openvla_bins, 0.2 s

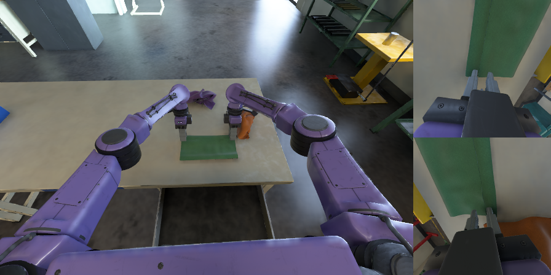R 126 -8 775, 1 83 56, -2 -56 83, 22. L -113 -3 772, 1 83 56, 3 56 -83, 22. Base. Head -3 54. Camera 1475, 0 -58 -81

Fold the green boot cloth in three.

126 117 117 143 128 128 59 129 117 116 142 127 129 59 128 128 128 128 128
